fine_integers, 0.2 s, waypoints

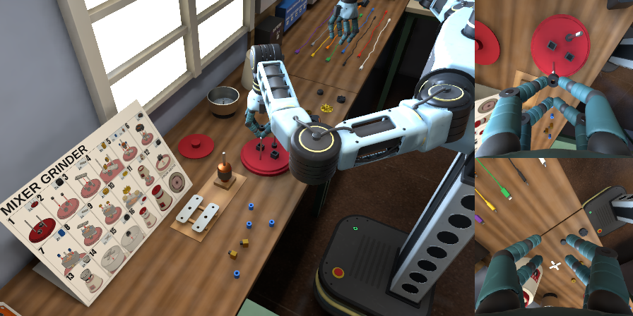R 430 -355 201, 0 0 -100, -83 56 0, 36, tips 19 -26 131, 19 26 131, -19 26 131, -19 -26 131. L 469 219 160, -1 1 -100, -93 -36 0, 12, tips 19 13 130, 19 -15 131, -19 -6 130, -19 5 130. Base. Camera 147 926 815, 35 -62 -70, -87 -49 0
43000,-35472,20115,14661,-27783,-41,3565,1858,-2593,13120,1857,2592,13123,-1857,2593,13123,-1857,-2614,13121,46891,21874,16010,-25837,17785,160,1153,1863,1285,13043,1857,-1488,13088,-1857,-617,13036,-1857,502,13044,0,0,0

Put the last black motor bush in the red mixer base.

43017,-35477,20106,14660,-27782,-35,3578,1858,-2615,13124,1857,2598,13144,-1857,2599,13144,-1857,-2620,13142,46813,21957,15263,-25836,17784,160,0,1863,504,12776,1857,-158,12578,-1857,472,12486,-1857,-670,12421,16,24,3
